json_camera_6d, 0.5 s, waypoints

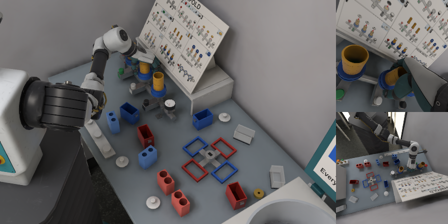R -95 -171 1597, 0 68 74, 94 -24 23, 62, tips 16 8 124, 21 85 125, 4 85 125, -12 80 122, -28 84 110. Base. Camera 1186, 0 -67 -74
{"arm": {"position": [-0.095, -0.171, 1.597], "rotation": [-0.330, -0.696, 0.638, 0.944, -0.241, 0.226], "gripper": 0.062, "thumb": [0.016, 0.008, 0.124], "index": [0.021, 0.085, 0.125], "middle": [0.004, 0.085, 0.125], "ring": [-0.012, 0.080, 0.122], "little": [-0.028, 0.084, 0.110]}, "base": [0.000, 0.000, 0.000]}

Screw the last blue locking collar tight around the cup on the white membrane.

{"arm": {"position": [-0.094, -0.171, 1.596], "rotation": [-0.962, -0.203, 0.182, 0.273, -0.711, 0.648], "gripper": 0.064, "thumb": [0.015, 0.008, 0.124], "index": [0.021, 0.086, 0.125], "middle": [0.004, 0.087, 0.125], "ring": [-0.012, 0.086, 0.122], "little": [-0.028, 0.088, 0.109]}, "base": [0.000, 0.000, 0.000]}
